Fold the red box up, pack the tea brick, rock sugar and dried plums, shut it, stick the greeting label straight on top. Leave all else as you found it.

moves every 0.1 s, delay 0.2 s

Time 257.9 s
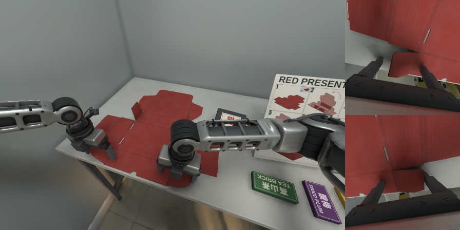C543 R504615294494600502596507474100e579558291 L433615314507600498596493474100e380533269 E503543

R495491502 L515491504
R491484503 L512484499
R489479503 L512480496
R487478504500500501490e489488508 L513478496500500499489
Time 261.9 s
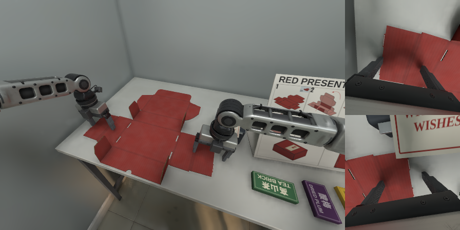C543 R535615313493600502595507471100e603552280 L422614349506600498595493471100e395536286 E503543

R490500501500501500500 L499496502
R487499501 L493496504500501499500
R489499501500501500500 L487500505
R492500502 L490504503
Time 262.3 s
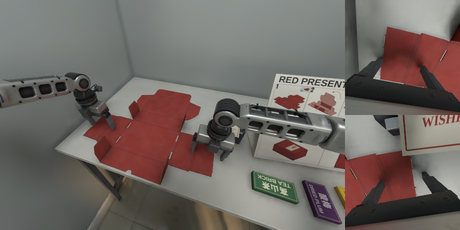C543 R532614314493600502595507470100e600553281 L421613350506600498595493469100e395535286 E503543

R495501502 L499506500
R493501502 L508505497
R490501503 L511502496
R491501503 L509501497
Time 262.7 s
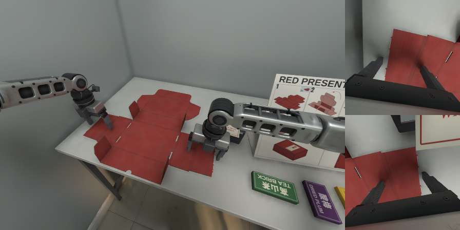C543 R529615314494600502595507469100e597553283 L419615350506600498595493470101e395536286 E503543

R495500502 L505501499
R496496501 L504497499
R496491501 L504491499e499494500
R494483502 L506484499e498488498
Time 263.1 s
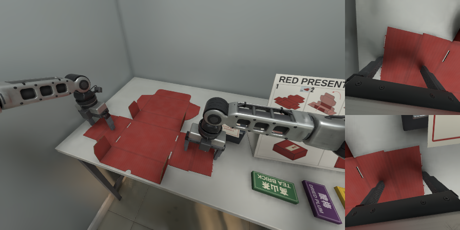C543 R527614315495600502595505469102e595553284 L421614349506600498595494469102e395536286 E503543

R492478503 L509479498e498489499
R488476503 L513477496
R485478504 L516479495
R482480505 L518481495
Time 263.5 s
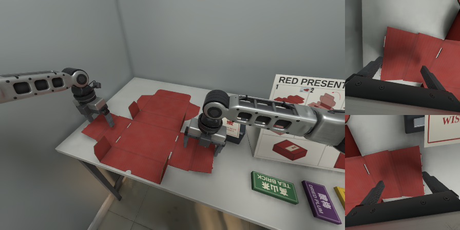C543 R526608316495600502595505469102e595551286 L422608349505600498595495470103e394533286 E503543

R483485505 L518485495
R488492503 L513492496
R494498501
hold
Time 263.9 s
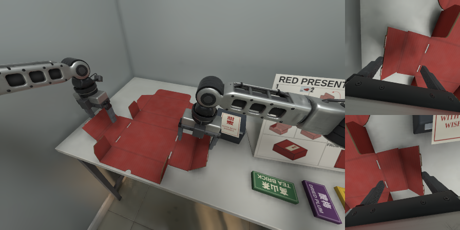C543 R520600317495600502595505469102e590548290 L428600347505600498595495470102e394529285 E503543

hold
R491497503 L509498498
R484494505 L515495496
R481494506 L519495494
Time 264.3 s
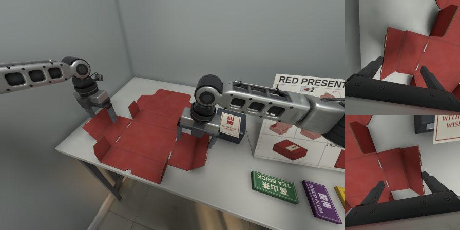C543 R519599318495600502595505469102e589547290 L429599347505600498595494470102e394529286 E503543

R485496504e489495506 L515497495
R506499498 L495499502
R528503490 L472503510
R537514488 L464514512
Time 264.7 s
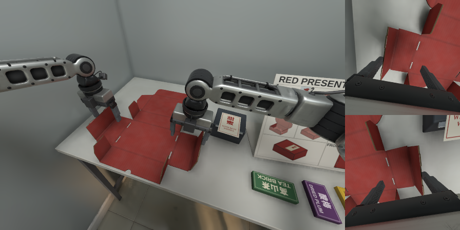C543 R515597319495600502595506469100e586546292 L433597346506600498595494469100e394528286 E503543

R531526490 L469526510e500509500
R520536493 L479536507
R510537497 L490536503
R499525501 L501525499
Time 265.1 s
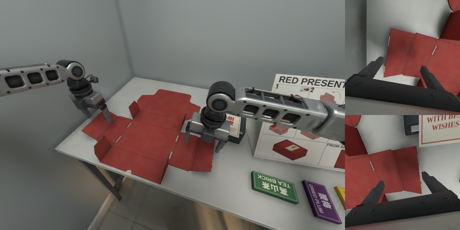C543 R528605315494600502595507469100e596548286 L420605350507600498595493469100e393531285 E503543

R492509503500500500490 L508509498501500500490
R490494503501500502500 L510495497500500498500
R492486502501500504476 L508486497499500496475
R492482503502500507500 L508482497498500494500
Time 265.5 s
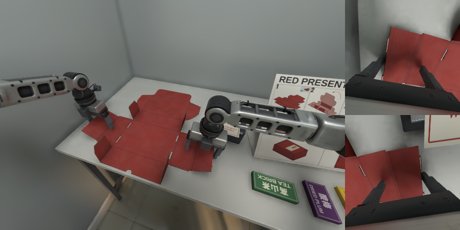C543 R527613315493600502595507469090e596553284 L422613349507600498595492469090e395535286 E503543

R486484504503500509486 L515486495496501491487
R482488506504500511500 L519489495496500489500
R477490507504500513489e501501499 L524491493496500487490
R476481508503500511500 L524481492496500489500
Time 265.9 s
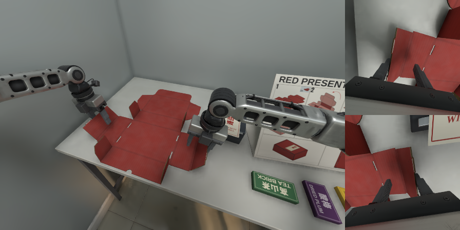C543 R523606316484598506594517469061e598552284 L425606348517598495594483470061e393534285 E503543

R476470508503500509500 L524470492497500491500e497489498
R470467510503500508500 L531467490498500492500
R463472512502500508500 L537472488498500493500
R458481513502500508500 L542481487497500492500
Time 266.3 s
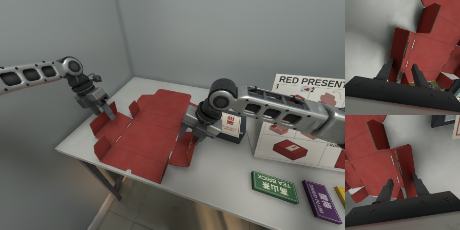C543 R511595320468594511589534470050e595550286 L437595344532594490590467471051e392531284 E503543

R456490514503500509500 L544490486496500491500
R455500514503499509500 L545500485497500490500
R460506512503500508500 L540506487497500491500e506505506
R491501502501500502500 L509501498499500498500
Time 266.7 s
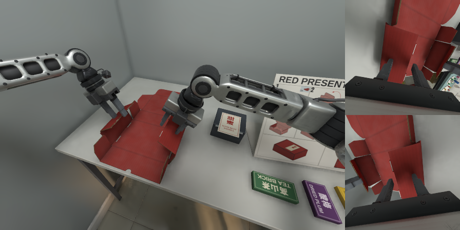C543 R493589326457589514585545472050e583551292 L455589338543589486585455472050e394531285 E503543

R525493491498500495500e516489497 L476492509502500505500
R542486487496500488500e522479497 L459485514504500512500
R542483487494500484510 L458483514505500516510
R537473489494500482500 L463474512506500518500
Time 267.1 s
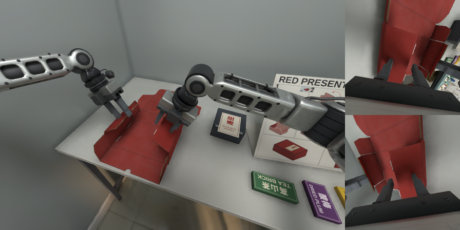C543 R497587324462591513587540472050e585548292 L451587340538592487587460472051e393529285 E503543

R530467491494500482500 L470467509506500517500
R518476494496500488500 L483475506504500511500
L494491503
hold
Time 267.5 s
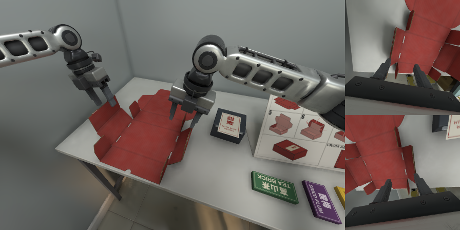C543 R509576321482598506593519469060e585537294 L439576344518598495593482469060e393522284 E503543

R501500500
hold
hold
L500500500
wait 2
R498501514501487499520 L516502480501512501490
R495501528502475497539 L532504460503525502480
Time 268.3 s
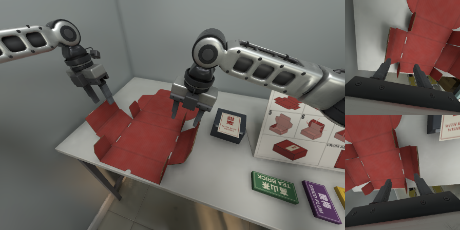C543 R510575321483598505594517469060e585537294 L438575344517598495594482469060e393521284 E503543

R494501534502470496500 L539504451504530502500e495496494
R495503534502470496500 L538505451503530502500
R499512529502470497500 L537510451502531502500
R503521524502469497500 L536517452502531501500
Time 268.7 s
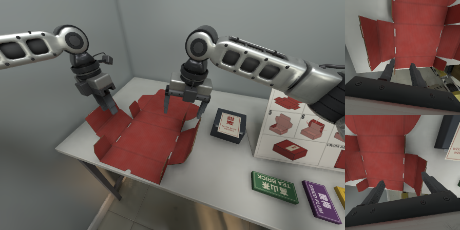C543 R508576332486599502599514503099e576535297 L451577328512599494578487439040e392520282 E503543

R505526521502469497500 L535520452503530501500
R505527521502470497500 L535520452503530501500e516502515
R506528521502470497500 L535520452503530501500e522501519
R506529518502470497500e486505502 L534521453503530501500e530504523
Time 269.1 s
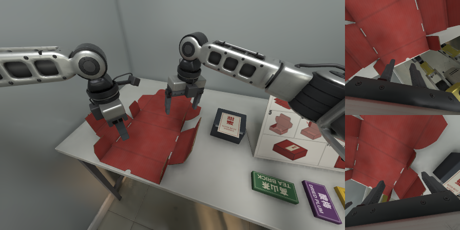C543 R509583341490599499591510541099e571537298 L464583310507600494549491413040e394522285 E503543

R504531511503470497500 L532526456503530502500e535509526
R502532504503470497500 L530532459503530502500e542513527
R500534501502469496500 L528540465503530501500
R500532500502472497500 L523543472502528501500
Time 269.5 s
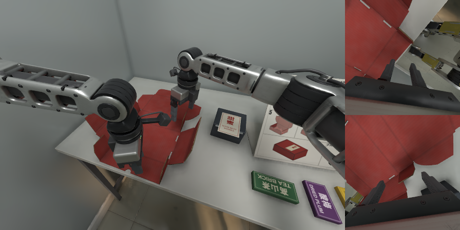C543 R511595348495600498564505576099e566540299 L479592290502600497507497400040e407523295 E503543

R499521500502482498500 L513529484501517501500
L505510495501506500500
hold
hold
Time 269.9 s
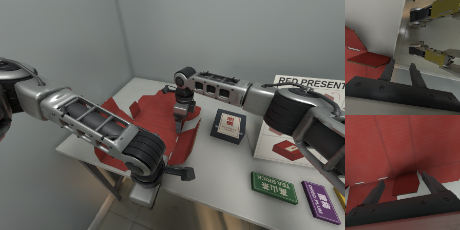C543 R511609348500600500531500595099e562546298 L488609278500600500469500405040e424534303 E503543

R501500500
hold
R500500499500501500494 L499500503500501500500
R500500496500502500500 L497500509500502500500
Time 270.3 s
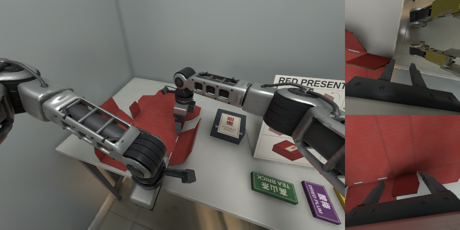C543 R511609348500600500531500595099e563546298 L488609278500600500469500405040e424534303 E503543

R499496493498503501500 L498496512500503500505
R497489491495502502500 L501490511
R495483488493500502500 L503486511501500500515
R493481484492499503500 L503485511503499499500
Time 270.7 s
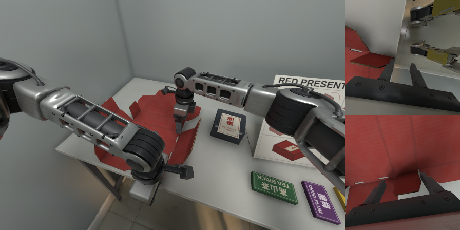C543 R511608347500600500534500594093e564546298 L488608281500600500466500406045e422533302 E503543

R491483479490499504500 L504487513505499498523
R490485475488499504500 L505489513506500498500
R489490471489499503505 L505495516506500498519
R488495470492500502500 L505498515504500498500
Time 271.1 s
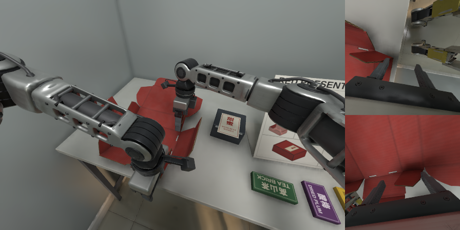C543 R510600343496600491534509594095e565543299 L488602284501600502466502406078e421529302 E503543

R489500471494500502503 L505503515502499499509
R490505473 L505505515502499500500
R492508477 L504507513501500500500
R494510483 L504508511
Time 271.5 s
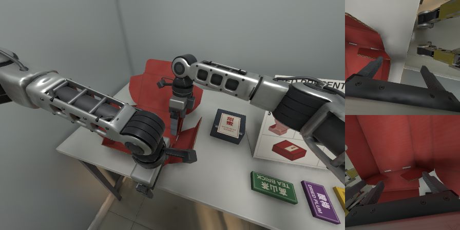C543 R506595333494598484534517592103e567543299 L490600289504600509466510406103e421527302 E503543

R496511489500499500500 L502508507
R498512494505499498500e504500500 L501508503
R499513497509500496500 Le502501501
R500513499510500496500
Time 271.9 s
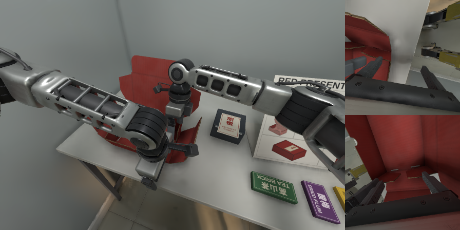C543 R503596326494599485534516593101e569545298 L492600294505599513466514407104e421527302 E503543

R501512499507499497495 L499501498
R501513498 L498491496
R500513497500500499488 L489480500497500501472
R499513497 L474472509
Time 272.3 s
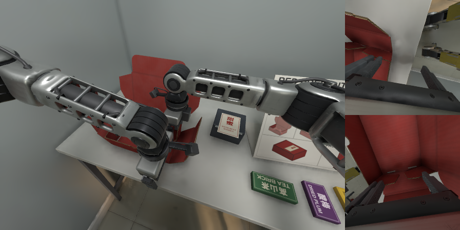C543 R503597326499600500534500594095e570542298 L492599294504599512466513407104e421525302 E503543

R499511497500500500494 L462473518498497500460
R498511497 L460476525498491500500
R498510498500500500493 L463480535497483499491
L467484545496475498500
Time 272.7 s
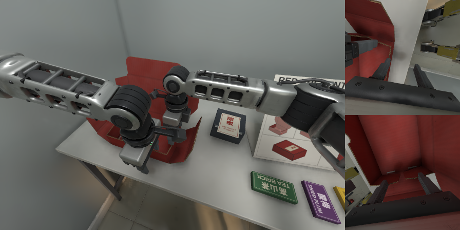C543 R503598325499600500534500594081e570543298 L480588299504599510470510405057e405520294 E503543

L468488552495469498491
L469489554494467498500e494499494
L466490552495467498497e497497496
L461491547495467498500
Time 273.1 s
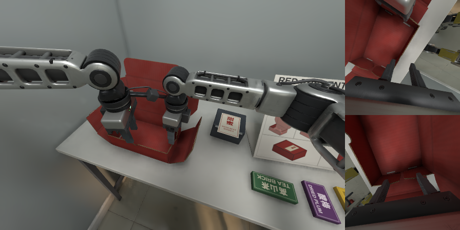C543 R503598325500600500534500594073e570543298 L466582318504600505508504400039e397520288 E503543

L455494543495467498500
L452496540495467498500
L450498538495467498500
L449500535496467498500
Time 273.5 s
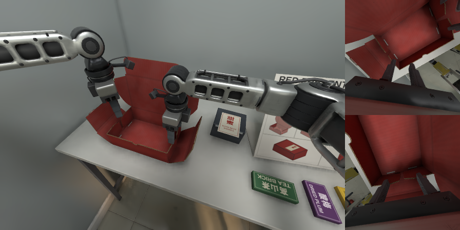C543 R503598325500600500534500594073e570543298 L451577335506600499548496413036e396519286 E503543

L448505531496467498500e501503502
L446510527495468499500e503503502
L456521519496476499500
L475537510498488500500
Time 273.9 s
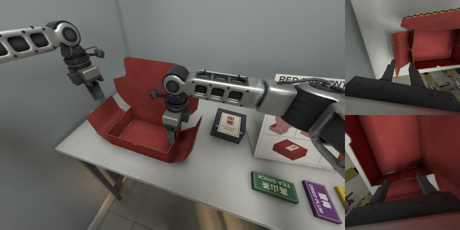C543 R503598325500600500534500594073e570543298 L427578351512599496587488452036e396521287 E503543

L491536504
L498519502
L500505501
hold
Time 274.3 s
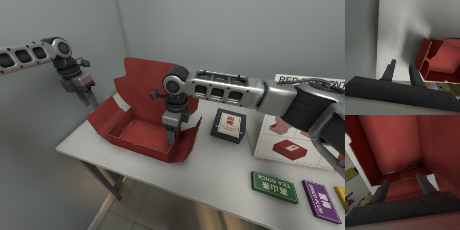C543 R503598325500600500534500594073e570543298 L417590355513599495593486467036e397527288 E503543

hold
hold
L512501496499500494506
R500508499 L524503493497499489512
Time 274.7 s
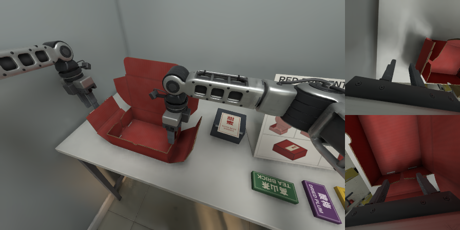C543 R503598325500600500534500594073e570543298 L417591355513599495593486467036e396527288 E503543

R501508499 L529504491495499487500
L532504490494500485512
L539505488493500479500e501512501
R501509499500500499495 L546507485491500473507e502518501
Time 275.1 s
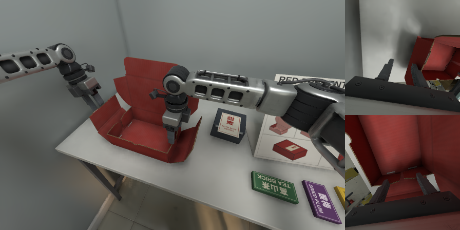C543 R503598325499600500534500594073e570543298 L429592352531595489589467469060e396531288 E503543

L549508484489500470500e505525502
L545508485490500473500e506525502
R501508500 L529508491498500494500
R501509500500500500496 L511506497506500517500
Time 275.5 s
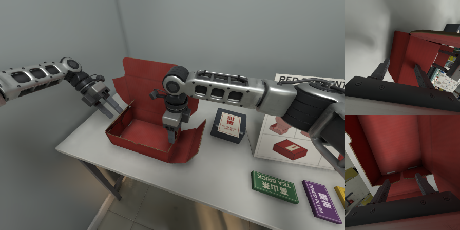C543 R503598325500600500534500594068e570543298 L448595345565573477569431477066e398539289 E503543

L503504499510500529500
R501508500500500500497 L501506500511500530495
L501510500513499523500
R502508500500500499497 L500513500515498517500e496487496
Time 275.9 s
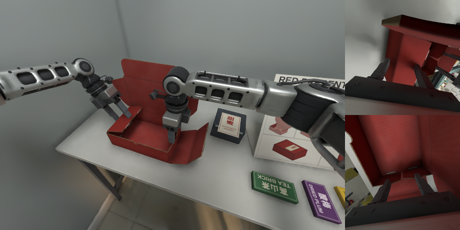C543 R503598325499600500534500594063e570543298 L451596344543589485584455471064e397535288 E503543

L500513500516499513500
L500513500517499512485
L498515501521497512500
L496518502525496510482
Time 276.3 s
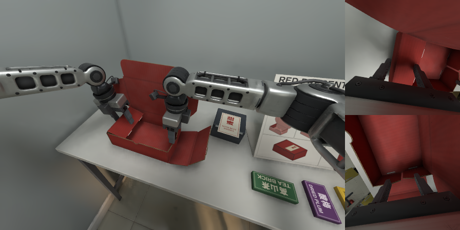C543 R503599325499600500534500594062e570543298 L452601344519598508593484466050e396529287 E503543

L493516503526496504500
R500508500 L494515502522498497490
L493514502511501494482
L492515501502502493490
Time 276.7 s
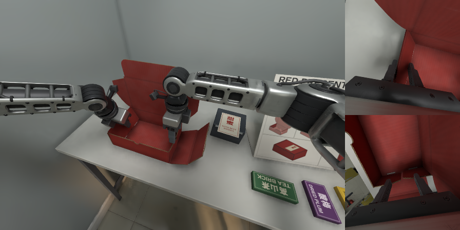C543 R503599325500600500534500594060e570543298 L449606345508590543595506470027e391529283 E503543

L493513501499501496490
L494510501498499500492
L496505502499499501493
L496506502499499501494
